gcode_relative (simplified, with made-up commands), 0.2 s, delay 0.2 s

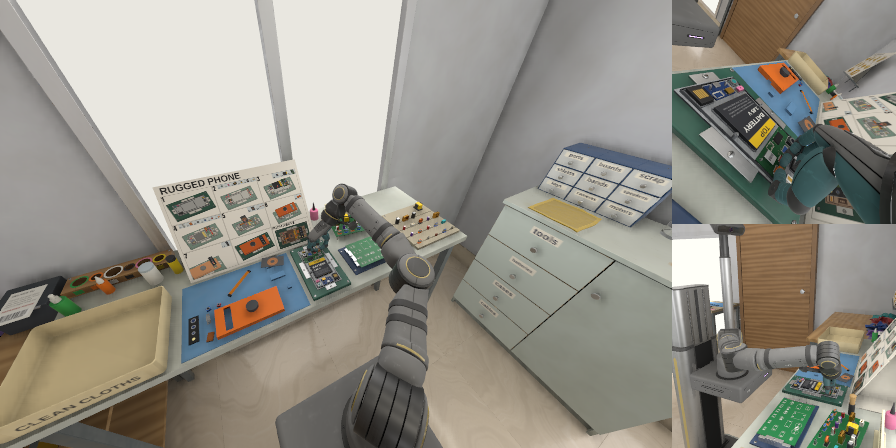R 530 -76 870, 0 0 -100, 3 100 0, 0, tips 14 30 91, 15 47 92, 6 37 57. Base. Camera 16 119 1433, 69 -35 -63, -46 -89 0

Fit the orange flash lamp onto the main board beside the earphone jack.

G91 G1 X0.0 Y0.0 Z0.0 A0.0 B0.0 C0.0 S4.7
M100 (middle) 0.0 -1.0 2.0
